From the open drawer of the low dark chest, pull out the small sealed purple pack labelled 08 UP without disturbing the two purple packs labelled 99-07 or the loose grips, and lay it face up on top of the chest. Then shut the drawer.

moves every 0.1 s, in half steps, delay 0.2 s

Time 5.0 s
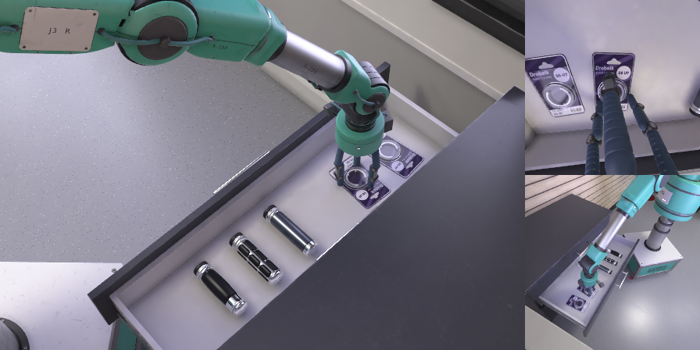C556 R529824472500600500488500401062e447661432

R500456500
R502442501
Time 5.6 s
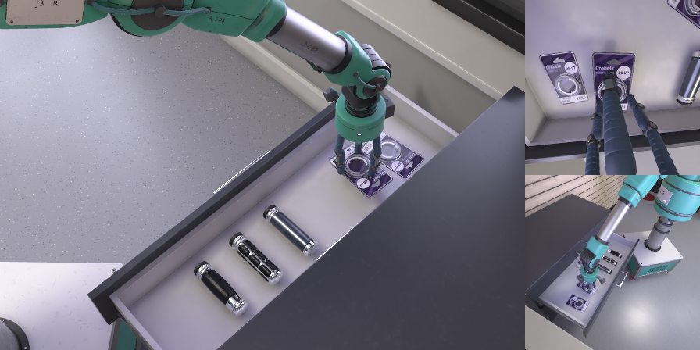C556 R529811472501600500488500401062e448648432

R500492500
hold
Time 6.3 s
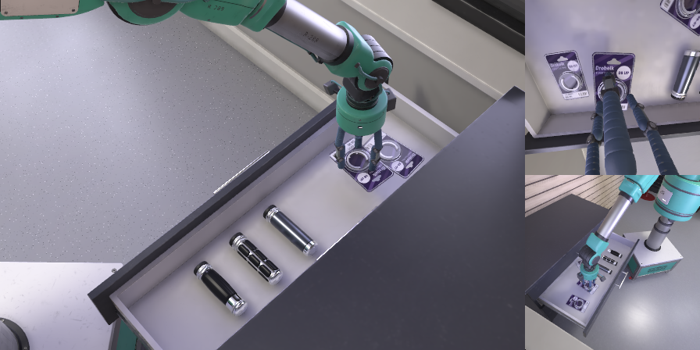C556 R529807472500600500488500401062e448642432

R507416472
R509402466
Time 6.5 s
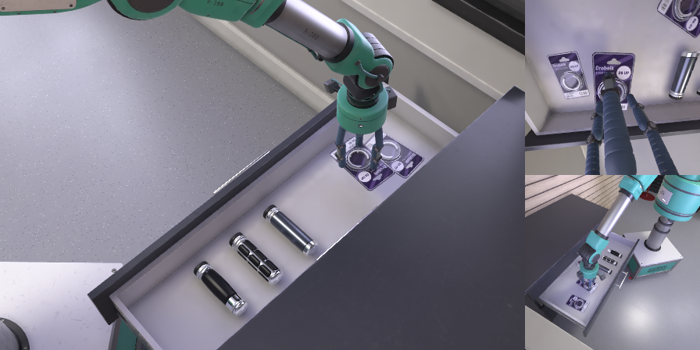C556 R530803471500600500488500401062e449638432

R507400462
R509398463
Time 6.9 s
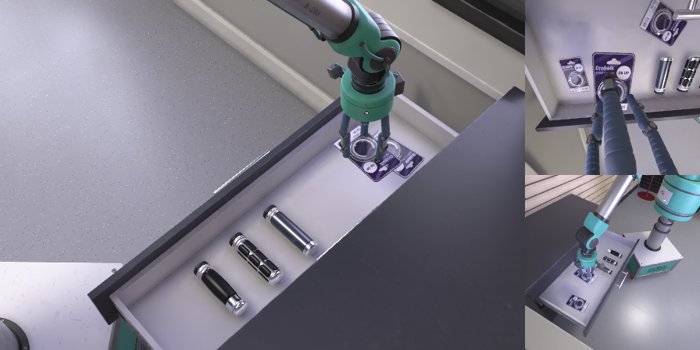C556 R531784464501600500488500401062e449619427

R517406450
R525412440
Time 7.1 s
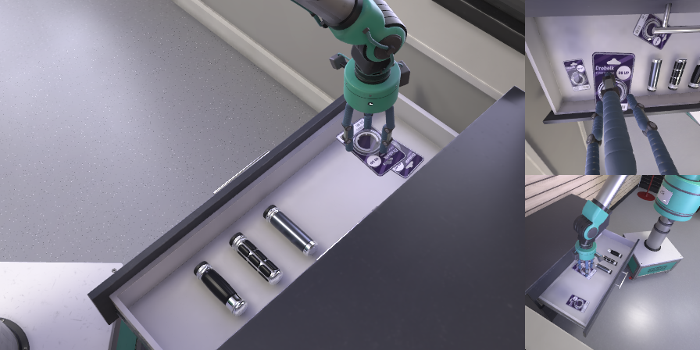C556 R532774460501600500488500401062e448610424

R532424431
R537440422
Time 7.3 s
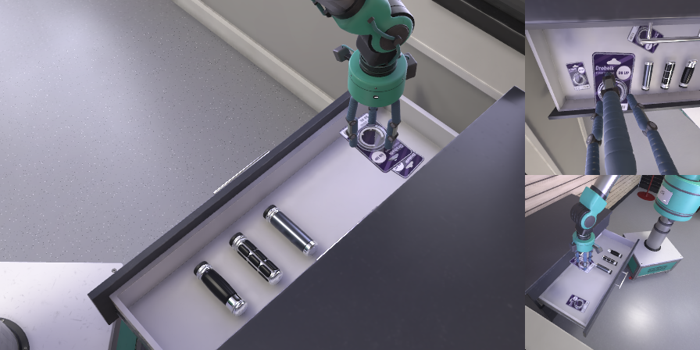C556 R534764455501600500488500401062e447602421

R545454415
R548470411
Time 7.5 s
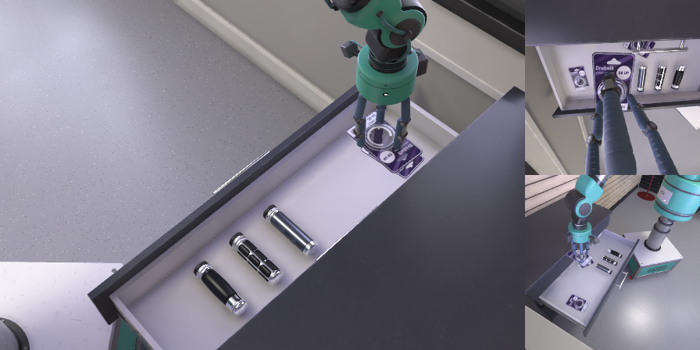C556 R537756448501600500488500401062e447596416

R551486407
R552496406
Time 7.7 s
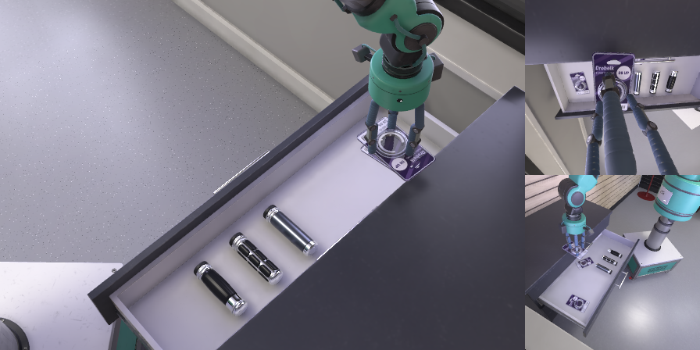C556 R542750439500600500488500401062e449593411

R554498407
R552502409
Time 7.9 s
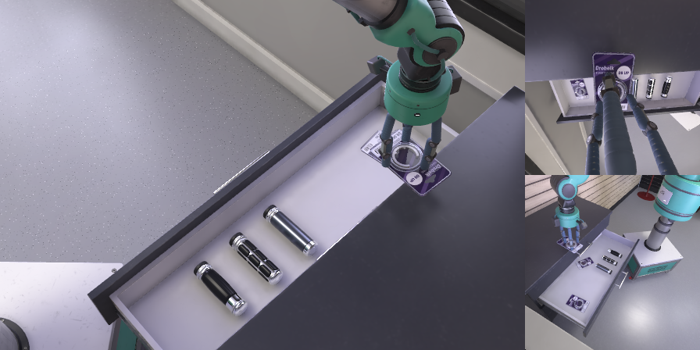C556 R547749429500600500488500401062e451594405

R550508412
R541522426
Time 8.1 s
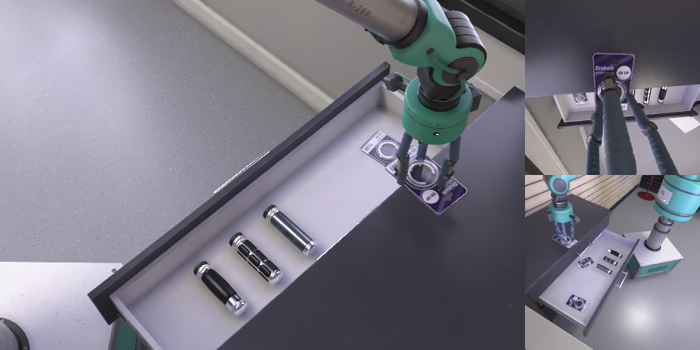C556 R552749419499600500488500401062e454596399

R531538445
R518548471
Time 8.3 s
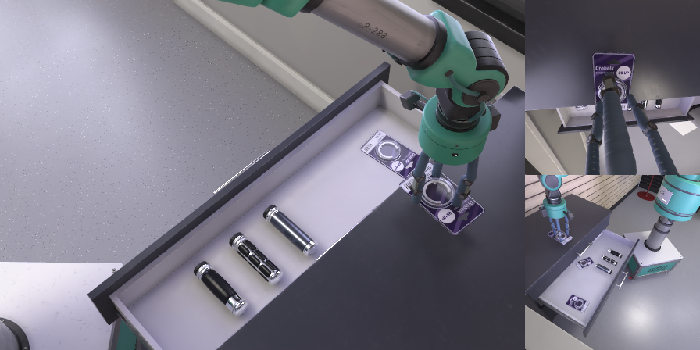C556 R558749410499600500488500401062e456600394

R508548486
R502538497
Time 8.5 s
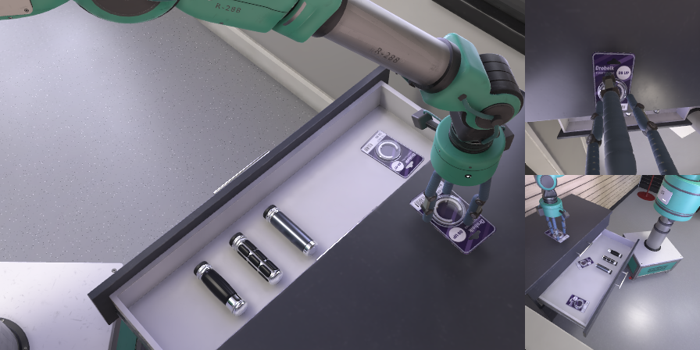C556 R561753404499600500488500401062e459605391

R500522500
R500508500
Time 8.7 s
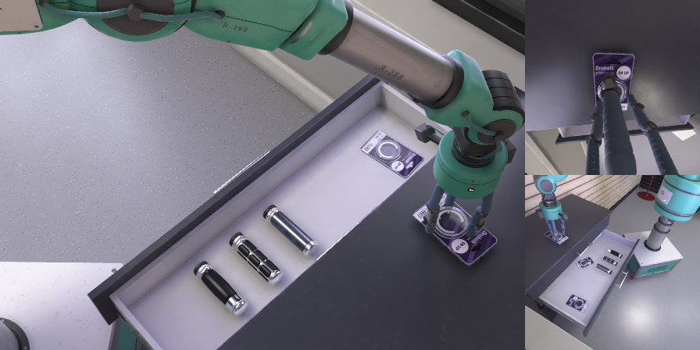C556 R562759402499600500488500401062e460610390

R500502500500500500520
hold
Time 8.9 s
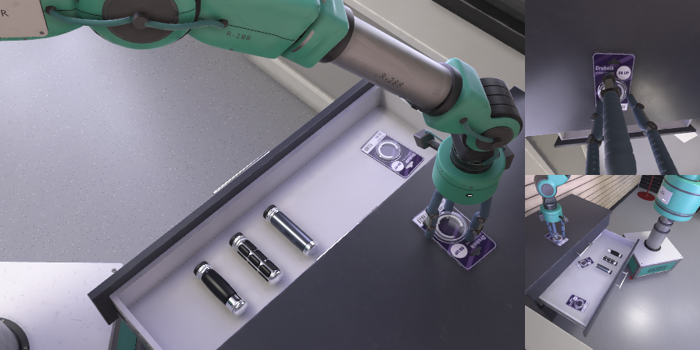C556 R562761402500600500488500401062e460612390

hold
hold
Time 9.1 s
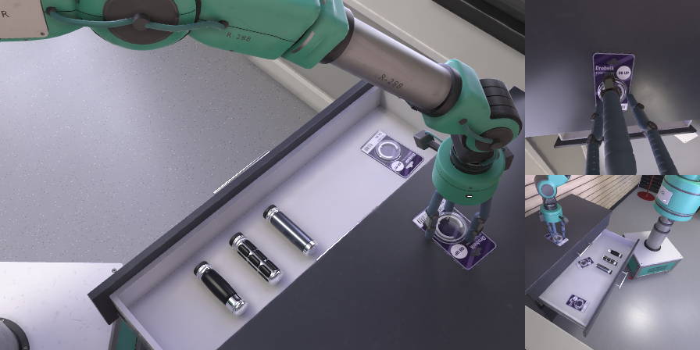C556 R563761402500600500488500401062e460612390

hold
hold
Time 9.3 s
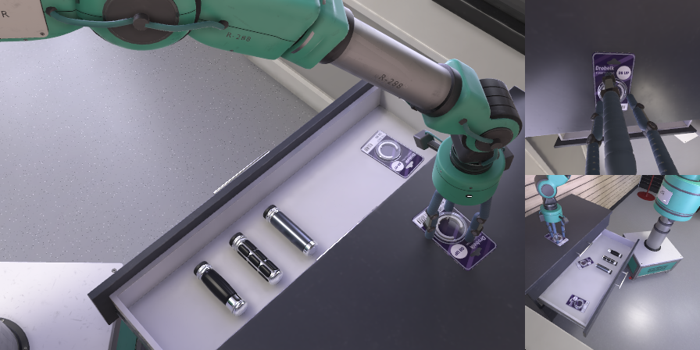C556 R562762402500600500488500401065e460612390

hold
hold
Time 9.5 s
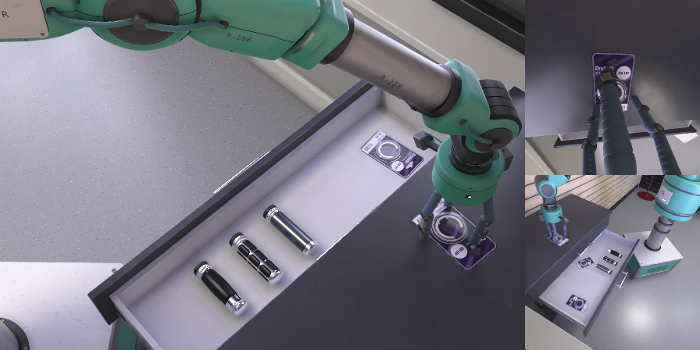C556 R562762402500600500488500401082e460612390

R499476502e493484499
R495452506e486462502
R484440513498502496497e478444508
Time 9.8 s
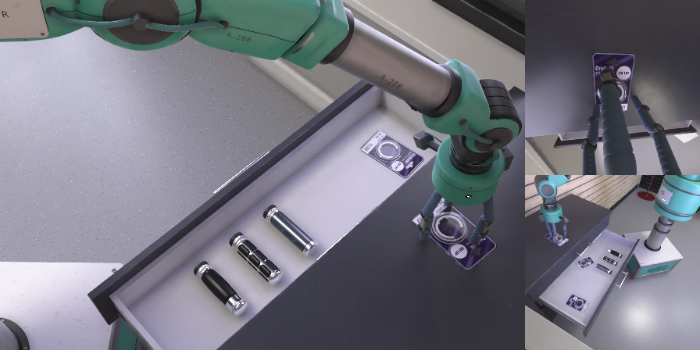C556 R562762402500600500488500401082e460612390

R473452522495502493492
R453480534492502491500
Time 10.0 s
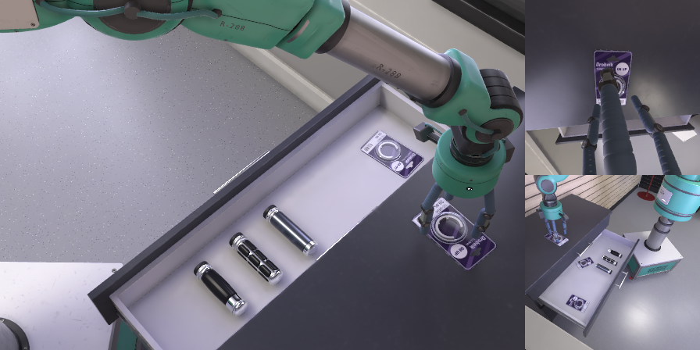C556 R562755403500600500488500401082e459609390

R438502545487502487486
R424520554484502485500
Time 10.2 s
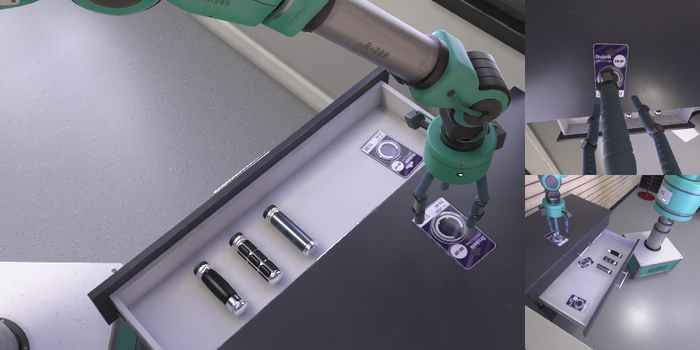C556 R558751405504600497487498401082e456602392

R420526559482504483493
R419530560481504482500
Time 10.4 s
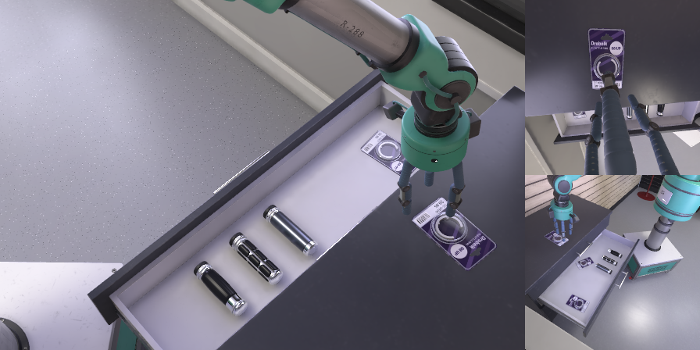C556 R551752411509599492486494401068e452595396

R417534562482504481494
R417532562482504481500
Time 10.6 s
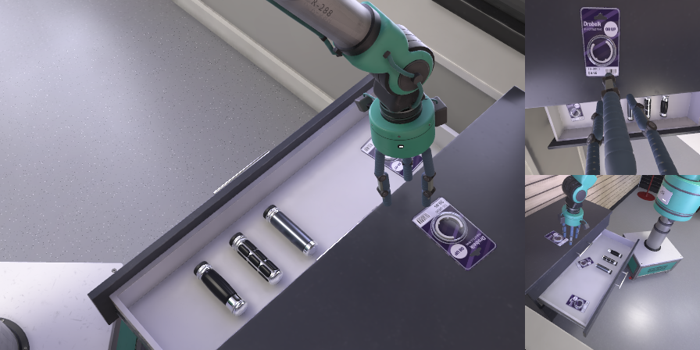C556 R543755417515598486484488402061e447592403

R419530560484504482494
R419532560484504482500
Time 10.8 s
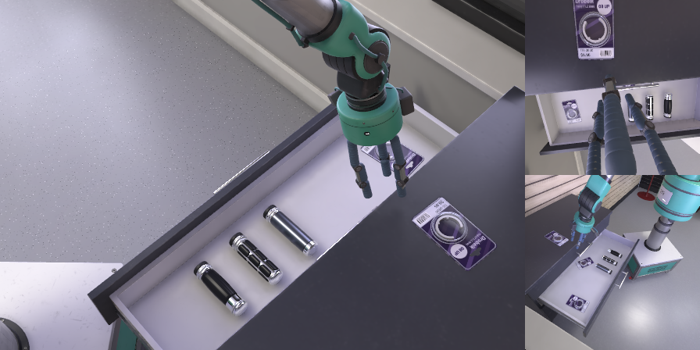C556 R534759424522595479481483403055e441591410

R417532559482504481493
R419530560482504481500
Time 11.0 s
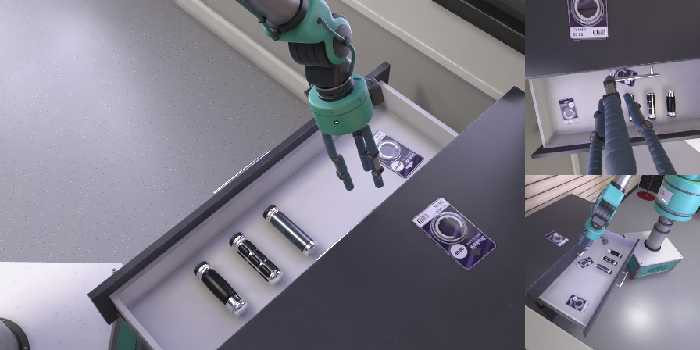C556 R525762430528592473479479405048e435592417

R419530560482504481494
R419530560484504482500
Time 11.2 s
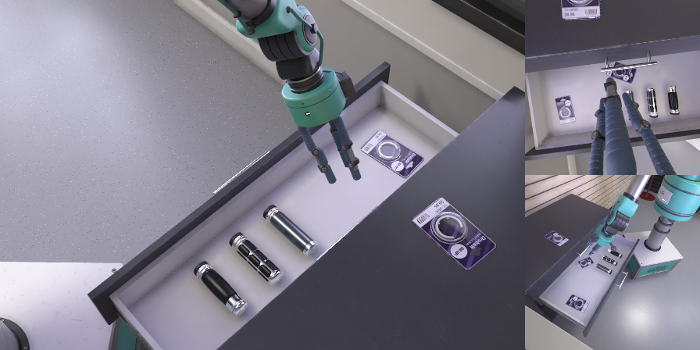C556 R516766436534588467476474406041e428595424

R417532562484502482494
R419530560482502481500
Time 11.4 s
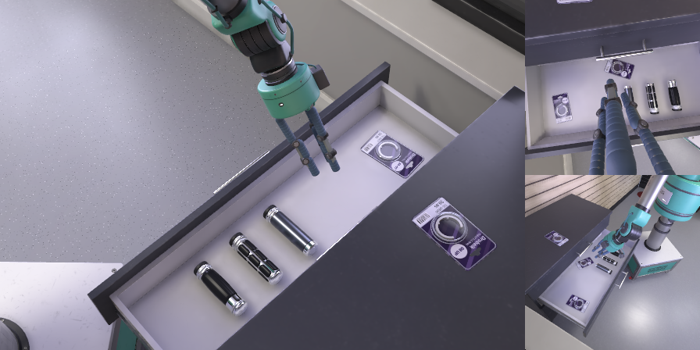C556 R508769443539583461473470409035e421599431

R417530559482504481493
R417530562482504481500
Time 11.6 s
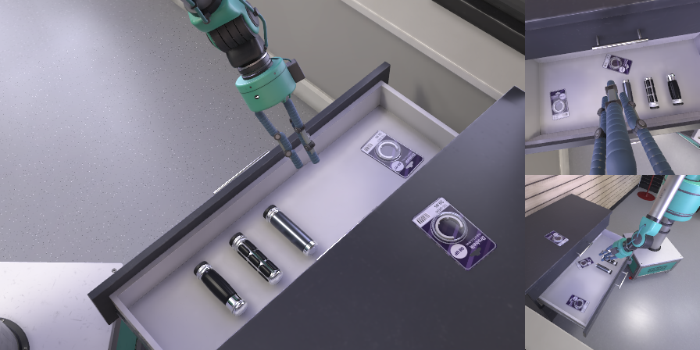C556 R499772449545578456470466411029e415604439

R417530559484504482494
R417532559484504482500
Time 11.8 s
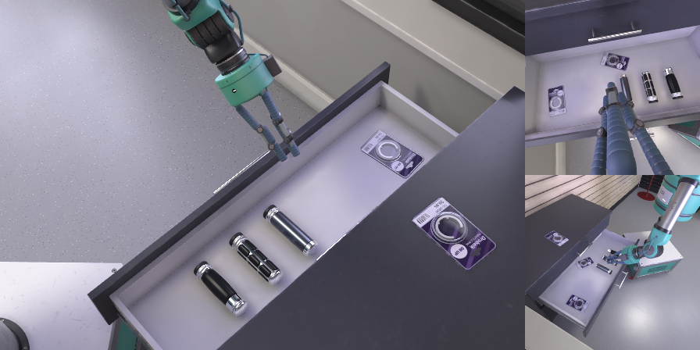C556 R490775456549571450466463414021e409611446

R419530560482502481494
R419530560482502481500
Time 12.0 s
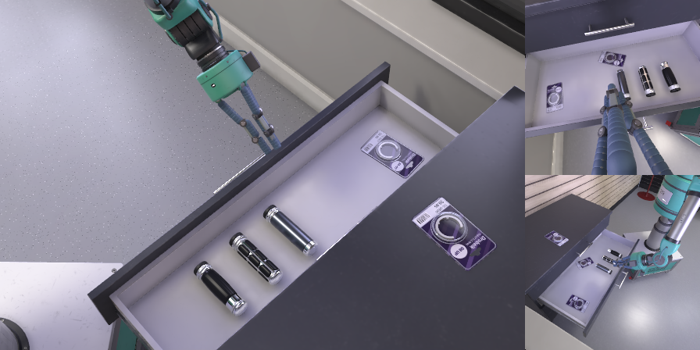C556 R482778462553564445462460417015e403618454

R419534560484504482500
R430544552487504484500
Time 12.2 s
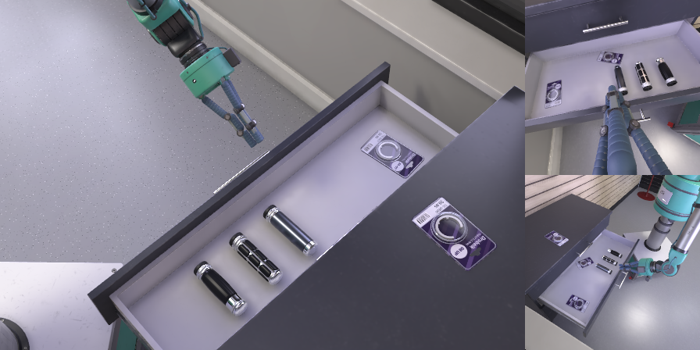C556 R473782469557556440458457420008e396625461

R444560538488502486500
R469578519492500491500
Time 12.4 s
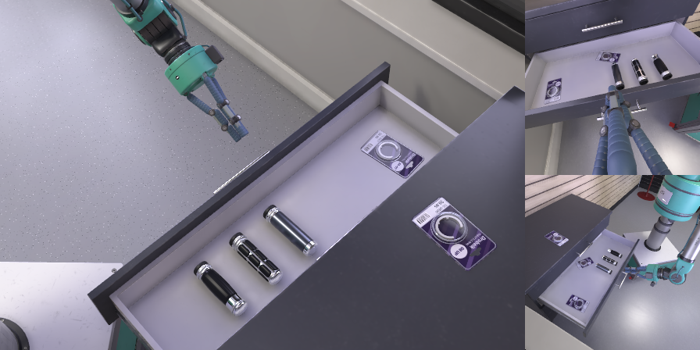C556 R464785475559549436454456423008e390634468

R490592503495500496503
R512588484500500500503
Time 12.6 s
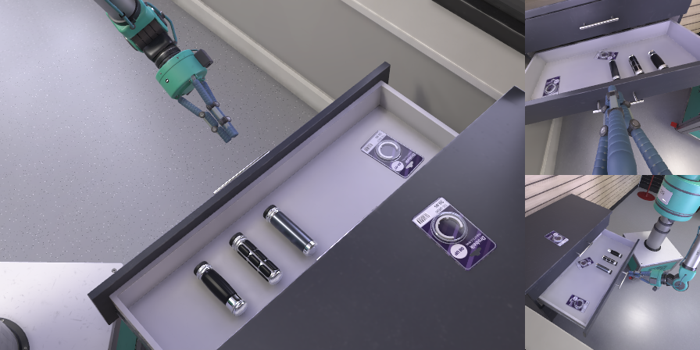C556 R459792479561543434451455425008e385645473

R528574471503498500503
R540544463503498500503
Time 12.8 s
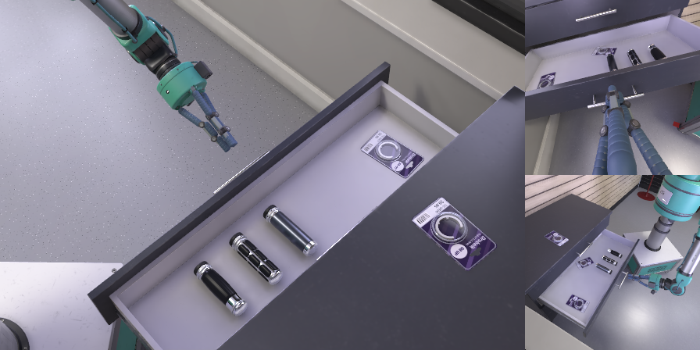C556 R459802479561541433450454427008e384657474

R541522456502498501496
R537506463
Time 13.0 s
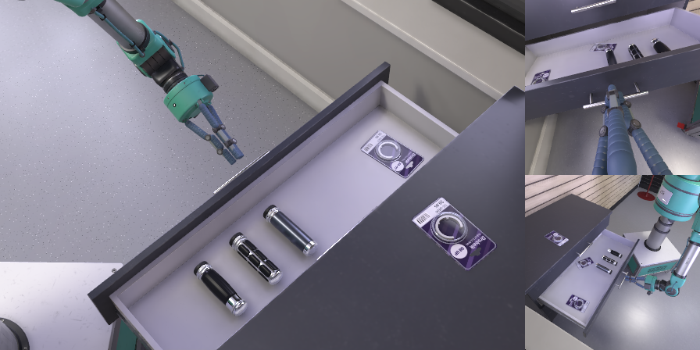C556 R462809475561541433450454426011e386665473

R528502468
R526500470
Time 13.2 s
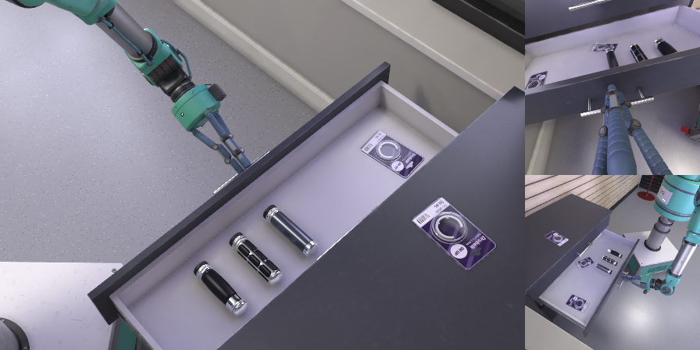C556 R466811470561542433451455426011e389667470

R534500461
R546498452
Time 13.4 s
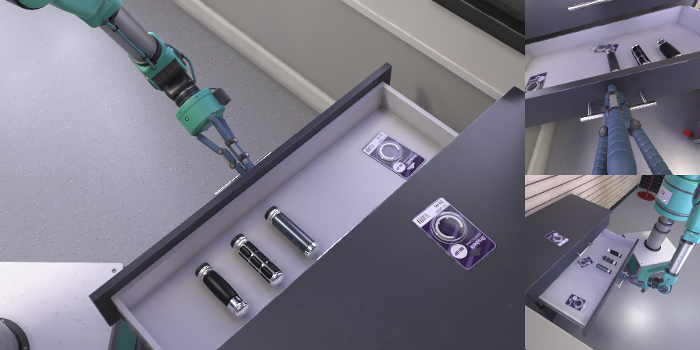C556 R469811468562542434451455426007e391666468

R559498439
R566498430
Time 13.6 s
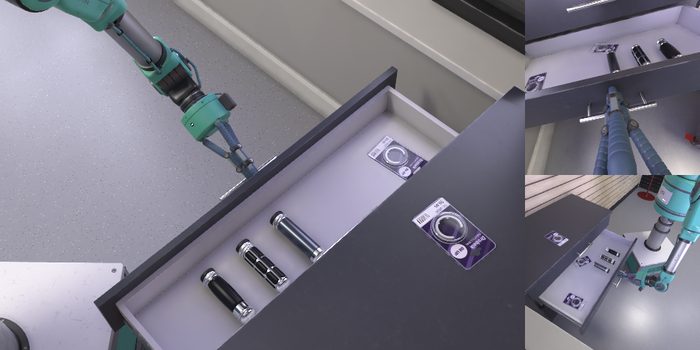C556 R473811463562542434451455425003e393665466

R571500424
R574500421
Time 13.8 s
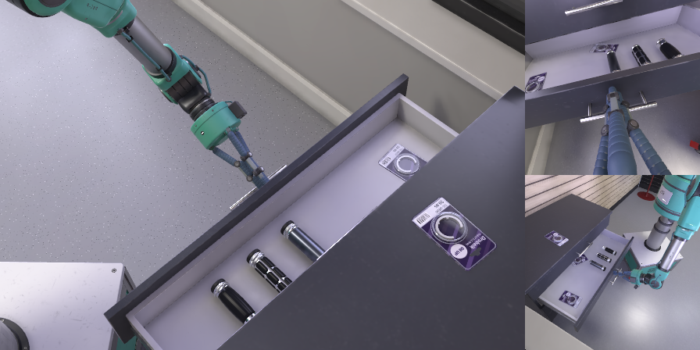C556 R479811457562542434451455425003e398665463

R572500422
R572498422
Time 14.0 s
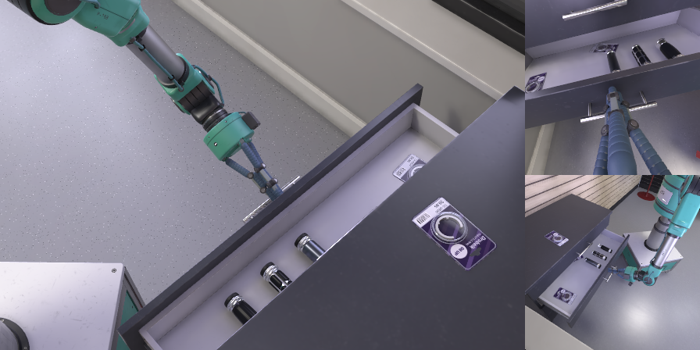C556 R487811448562542434451455426003e403664458

R574498421
R572498422
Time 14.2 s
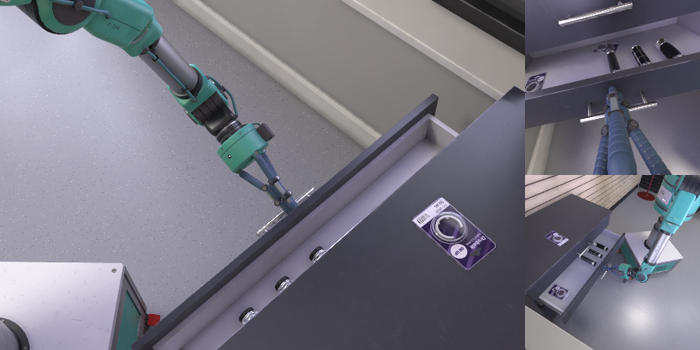C556 R495811440562542434451455426003e409664453

R571500424
R566500427
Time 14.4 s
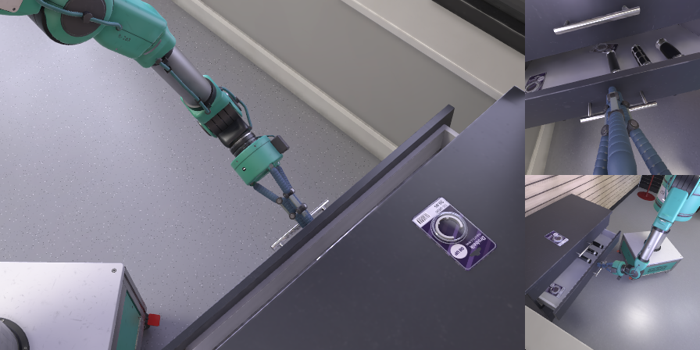C556 R503811432562542434451455426003e414664447

R562500432
R552498444
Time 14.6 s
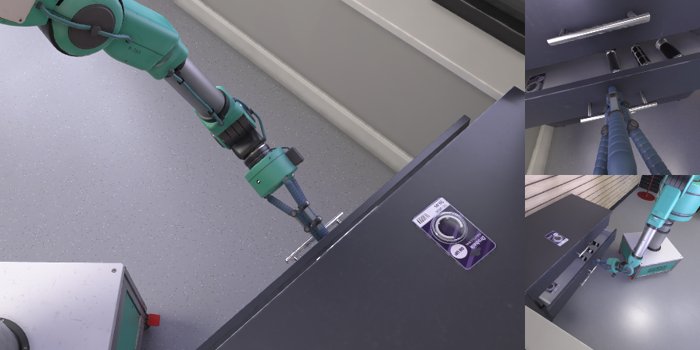C556 R510811424562542434451455426003e418664441

R541498456
R531498468
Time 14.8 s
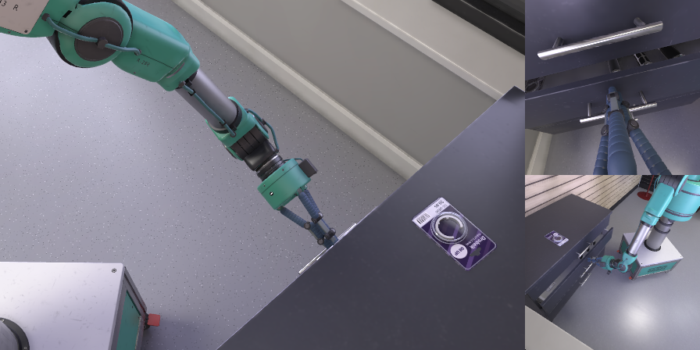C556 R516811417561542433451455426003e422665436

R522500476
R518500481
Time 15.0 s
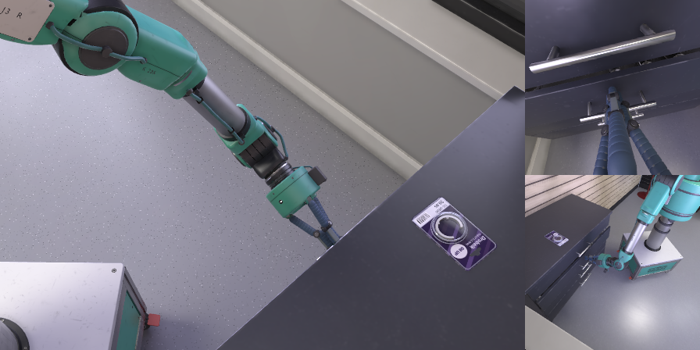C556 R520811412561542434451455426003e425665432

R515498484
R510498490
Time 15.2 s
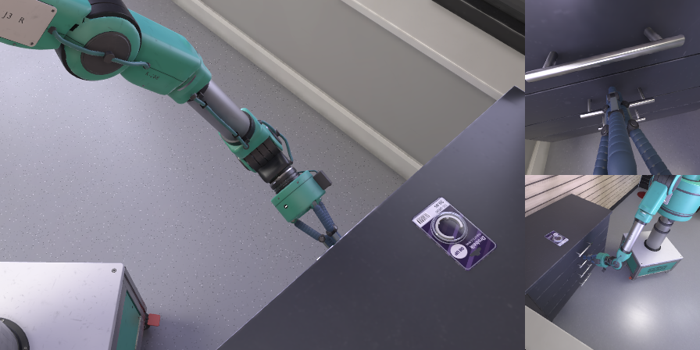C556 R523811410562542434451455426003e426666430

hold
hold
